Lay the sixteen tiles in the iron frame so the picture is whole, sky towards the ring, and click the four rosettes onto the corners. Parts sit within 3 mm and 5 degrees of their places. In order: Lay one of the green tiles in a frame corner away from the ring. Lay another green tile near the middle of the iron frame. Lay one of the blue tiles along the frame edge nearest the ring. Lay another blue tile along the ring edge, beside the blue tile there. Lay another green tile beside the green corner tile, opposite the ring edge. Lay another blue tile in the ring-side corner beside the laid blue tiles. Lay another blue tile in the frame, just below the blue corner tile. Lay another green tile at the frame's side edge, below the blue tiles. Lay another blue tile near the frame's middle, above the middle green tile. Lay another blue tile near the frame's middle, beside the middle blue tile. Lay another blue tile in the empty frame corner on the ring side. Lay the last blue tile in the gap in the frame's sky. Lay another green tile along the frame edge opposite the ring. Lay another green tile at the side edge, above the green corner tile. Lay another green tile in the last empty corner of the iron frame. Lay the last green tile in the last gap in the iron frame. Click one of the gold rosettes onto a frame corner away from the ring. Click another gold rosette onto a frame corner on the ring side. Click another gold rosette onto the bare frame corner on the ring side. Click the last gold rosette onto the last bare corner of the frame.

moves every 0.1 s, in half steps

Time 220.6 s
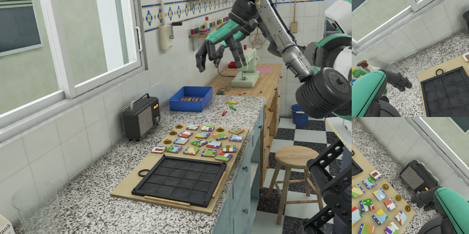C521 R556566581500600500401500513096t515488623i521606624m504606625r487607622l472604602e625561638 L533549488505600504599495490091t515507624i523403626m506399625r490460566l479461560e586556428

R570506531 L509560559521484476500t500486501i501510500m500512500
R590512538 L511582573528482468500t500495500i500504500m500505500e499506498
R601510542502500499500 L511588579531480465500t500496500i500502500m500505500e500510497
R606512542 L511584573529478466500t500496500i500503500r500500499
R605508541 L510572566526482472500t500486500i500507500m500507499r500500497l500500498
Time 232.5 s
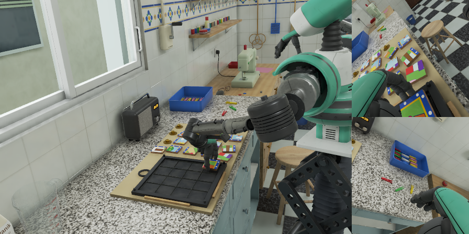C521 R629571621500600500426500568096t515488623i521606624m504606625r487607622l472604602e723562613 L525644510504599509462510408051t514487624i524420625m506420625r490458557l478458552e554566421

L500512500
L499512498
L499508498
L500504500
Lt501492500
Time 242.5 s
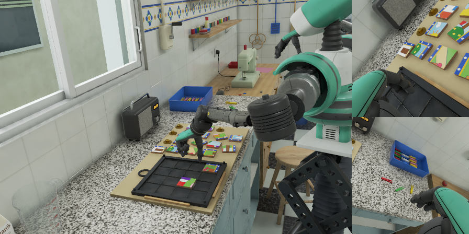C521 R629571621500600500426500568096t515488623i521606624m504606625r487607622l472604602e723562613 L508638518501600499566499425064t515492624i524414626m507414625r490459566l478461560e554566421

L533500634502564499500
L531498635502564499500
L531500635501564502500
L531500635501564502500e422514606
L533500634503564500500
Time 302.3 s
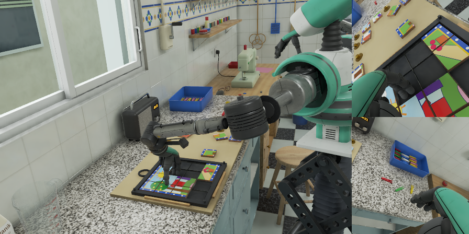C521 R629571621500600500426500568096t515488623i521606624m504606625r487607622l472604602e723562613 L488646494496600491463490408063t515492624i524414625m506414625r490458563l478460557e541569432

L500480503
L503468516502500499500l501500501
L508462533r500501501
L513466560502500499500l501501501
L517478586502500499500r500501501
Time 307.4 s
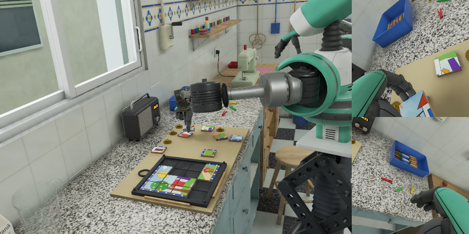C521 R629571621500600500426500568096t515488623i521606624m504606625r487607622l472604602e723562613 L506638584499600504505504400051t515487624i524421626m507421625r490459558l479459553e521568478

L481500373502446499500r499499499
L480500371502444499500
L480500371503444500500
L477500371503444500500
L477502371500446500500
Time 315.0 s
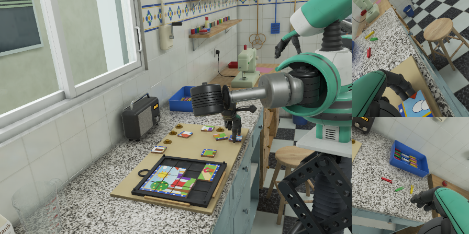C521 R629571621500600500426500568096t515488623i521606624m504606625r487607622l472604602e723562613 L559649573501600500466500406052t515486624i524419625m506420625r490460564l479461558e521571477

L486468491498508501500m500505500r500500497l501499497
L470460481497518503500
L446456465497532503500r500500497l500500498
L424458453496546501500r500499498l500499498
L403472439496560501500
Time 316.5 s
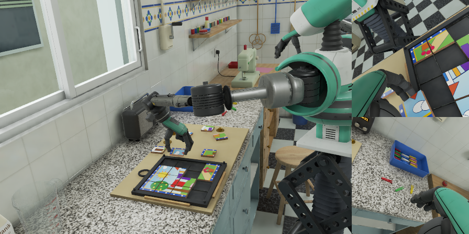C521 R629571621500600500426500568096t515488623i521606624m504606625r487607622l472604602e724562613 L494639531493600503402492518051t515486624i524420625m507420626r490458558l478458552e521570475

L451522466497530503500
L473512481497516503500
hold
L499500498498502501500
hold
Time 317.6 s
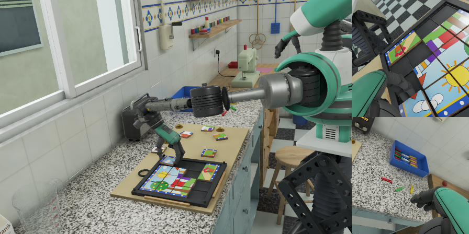C521 R629571621500600500426500568096t515488623i521606624m504606625r487607622l472604602e724562613 L485645526492600503408491538051t515486624i524420625m507420626r490458558l478458552e521573480

L500510500
hold
L502502499
Lt500494500i500502500
Lt500498500i500501500m500501500
Lt500501500i500499500m500499500
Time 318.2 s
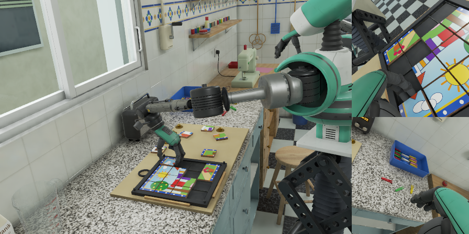C521 R629571621500600500426500568096t515488623i521606624m504606625r487607622l472604602e724562613 L485647526492600503408491538052t515487624i524420626m507420626r490458558l478458552e521573480

Lt500501500
Lt500502500i500498500m500498500
Lt500502500i500497500m500497500
Lt500504500i500495500m500495500r500502503l500501502
Lr500503504l501503503
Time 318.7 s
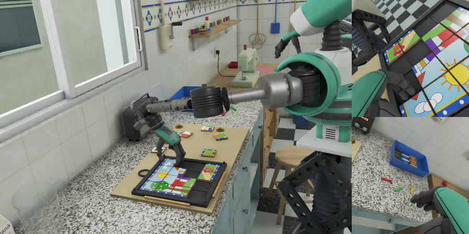C521 R629571621500600500426500568096t515488623i521606624m504606625r487607622l472604602e724562613 L485647526492600503408491538059t515490624i524416626m507416626r490459558l478459553e521573480

Li500498500r500501506l501502504
Ll501502503
L500498500r500499503l500500502
L500490500r500500502l500500502
L501480502e500488494
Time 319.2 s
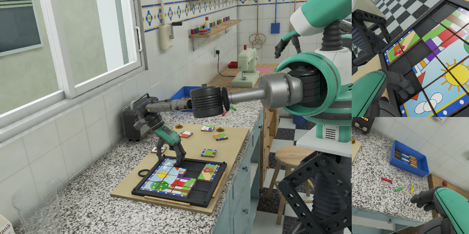C521 R629571621500600500426500568096t515488623i521606624m504606625r487607622l472604602e724562613 L485646526492600503408491538063t515492624i524414626m507414626r491460565l479461557e521573480

L503470513500492500500l500500502e497480505
L506462532499482498500e497486518
L513466560499466496500e499496535
L522478585499452496500e500502548
L527490609499438496500
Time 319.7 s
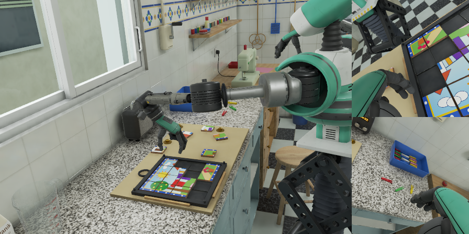C521 R629571621500600500426500568096t515488623i521606624m504606625r487607622l472604602e724562613 L488639537493600500402493517063t515492624i524414626m507414626r491460565l479461559e521571486

L529496624502430496500
L531500630502426496500
L533500631502424496500
L533498631505424496500e506504534
L531500630506426498500e505500530
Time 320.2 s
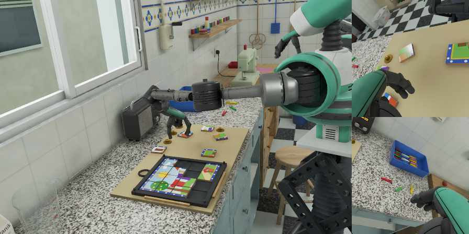C521 R629571621500600500426500568096t515488623i521606624m504606625r487607622l472604602e724562613 L496638569498600497411497454063t515492624i524414626m507414626r491460565l479461559e523574499

L528510619506432498500e507504526
L525524604504440499500e508512525
L518526578504454499500e507512517
L512520553503468500500
L507512526501484502500
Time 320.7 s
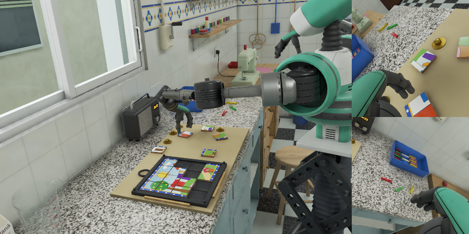C521 R629571621500600500426500568096t515488623i521606624m504606625r487607622l472604602e724562613 L502642592501600499440500420063t515492624i524414626m507414626r491460565l479461559e525576506

L502506509501494502500
hold
hold
L502508499
L502518499
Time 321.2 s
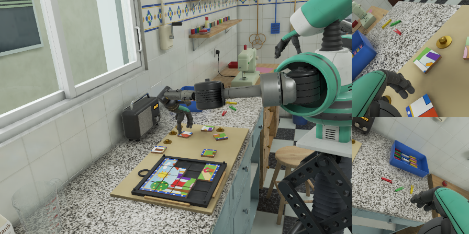C521 R629571621500600500426500568096t515488623i521606624m504606625r487607622l472604602e724562613 L502643594500600499444500417063t515492624i524414626m507414626r491460565l479461559e525576506

L500524500
L499524498
L500518500
L500512500
L500506500
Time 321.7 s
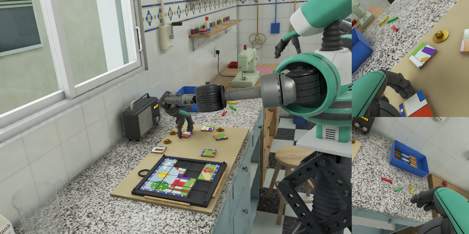C521 R629571621500600500426500568096t515488623i521606624m504606625r487607622l472604602e724562613 L502649594500600499444500417063t515492624i524414626m507414626r491460565l479461559e526579507

Lt500497500i500502500m500503500
Lt500492500i500508500m500509500
Lt500494500m500508500
L499502498500500500500t500496500i499501500m499503500l500500499
Lt500494499i499501499m499502499r500500497l501500497
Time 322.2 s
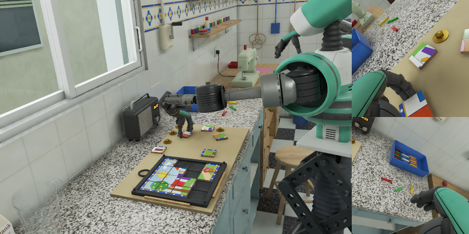C521 R629571621500600500426500568096t515488623i521606624m504606625r487607622l472604602e724562613 L503649594500600500444500417053t515487625i524420626m507419626r491460565l479461559e526579507

hold
L500500500t501493499i500504499m500504499r500500497l501500497
L500490500i500505500m500505500r500500497l500500497
L500480497500502500500t500494500
L500466484498510501500t500493500r499500497l500499498
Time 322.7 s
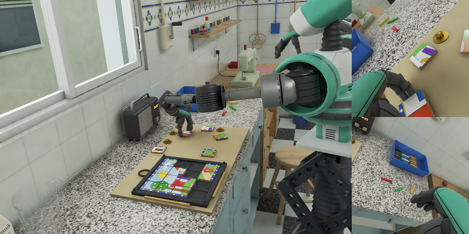C521 R629571621500600500426500568096t515488623i521606624m504606625r487607622l472604602e724562613 L502648594500600500443500418052t515486624i524420625m506420625r491460561l479461554e525578506

L500458463497520503500
L497454433497534503500e486470459
L495458406497548503500m500503499r500499499l500499499e485472449
L495474382497562503500e487480440
L494490366497570503500e490488434
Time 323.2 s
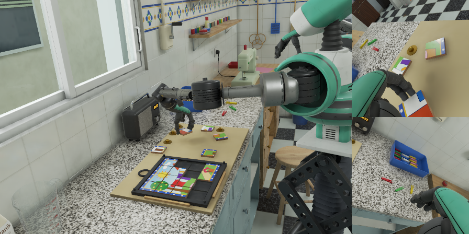C521 R629571621500600500426500568096t515488623i521606624m504606625r487607622l472604602e724562613 L501638575497600498419496441051t515486624i524420625m506420625r490459558l479460553e522572495

L494500356497574503500r500499499e492492433
L494500356497576503500e496490432
L494502356495576504500e500492428
L493502359497574505500e503490425
L494514369498568504500e508494427
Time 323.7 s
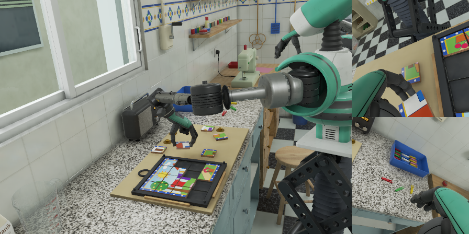C521 R629571621500600500426500568096t515488623i521606624m504606625r487607622l472604602e724562613 L499638540492600501400492502051t515486624i524420625m506420625r490459558l479459552e521570476

L496526386498560501500e510498438
L498530416498546501500
L496522445498530501500
L497512473497516500500
hold
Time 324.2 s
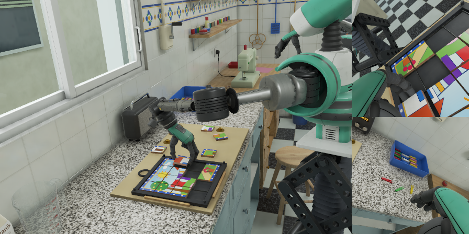C521 R629571621500600500426500568096t515488623i521606624m504606625r487607622l472604602e723562613 L498643521491600504407490536051t515486624i524420625m506420625r490459558l479459552e523570465

hold
L502504499t499493499r500499500l500499500
L502510499
L502512499
L502512499
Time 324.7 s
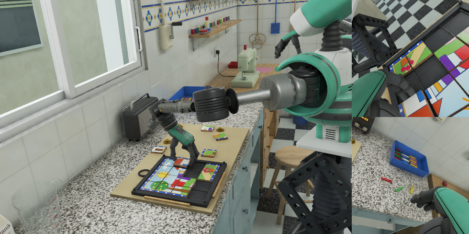C521 R629571621500600500426500568096t515488623i521606624m504606625r487607622l472604602e723562613 L498645520492600503408491537051t514486624i524420625m506420625r490458558l478459552e523571466

L500508500
L501504502
hold
L500500500t501494500i500502500m500502500
Lt500498500i500501500m500501500
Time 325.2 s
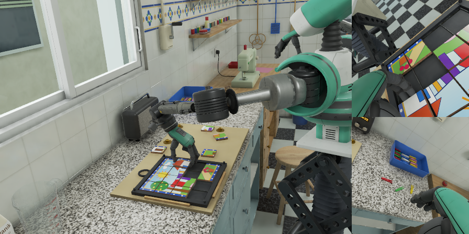C521 R629571621500600500426500568096t515488623i521606624m504606625r487607622l472604602e723562613 L499647520492600503408491537052t514486624i524420625m506419625r490458558l478458552e523571466

Lt500501500i500499500m500499500
Lt500501500i500499500m500499500
Lt500502500i500498500m500498500
Lt500503500i500497500m500497500r500500501l500500501
Lt501505500i500496500m500496500r500502503l500500502
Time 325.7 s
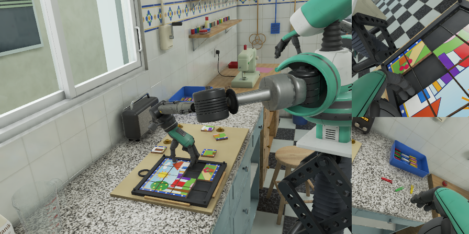C521 R629571621500600500426500568096t515488623i521606624m504606625r487607622l472604602e723562613 L499647520492600503408491537058t514489624i524417625m506416625r490458558l478458553e523571466

Lr500503504l501502505
Lt501502500r500502504
Ll500501502
L500498500r500500502l500500502
L500490500r500500502
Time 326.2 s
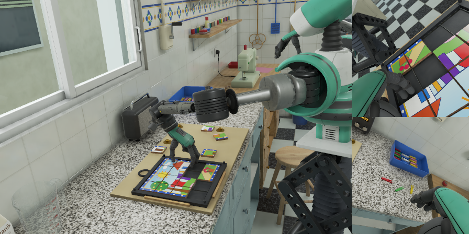C521 R629571621500600500426500568096t515488623i521606624m504606625r487607622l472604602e723562613 L499646520492600503408491537063t515492624i524415625m506414625r490461564l479460558e523571466

L503478503
L510466515499496498500r500499502l500501501
L522462528497492497500
L539468554498486494500
L555478577498480494500e494494535
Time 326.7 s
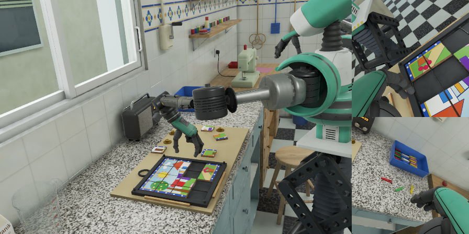C521 R629571621500600500426500568096t515488623i521606624m504606625r487607622l472604602e723562613 L504639528494600502405494531063t515492624i524415625m506414625r490460566l478461559e522570468

L569490597499474496500e491496550
L578498610499470496500e494500553
L583500616499470496500e495506563
L583502616500470494500e497510566
L583500616502470496500e502508562
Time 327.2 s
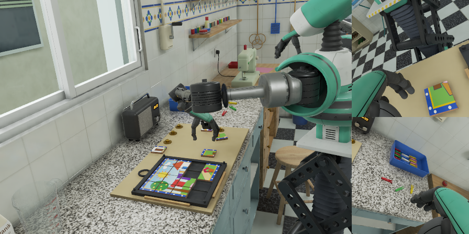C521 R629571621500600500426500568096t515488623i521606624m504606625r487607622l472604602e723562613 L525638556497600498400497506063t515492624i524415625m506414625r490460566l478461559e521570483

L581502613502470496500e504508568
L576512604502472496500e507514566
L564524591502474496500e510518560
L548526567503480497500e509516543
L531520545504488499500
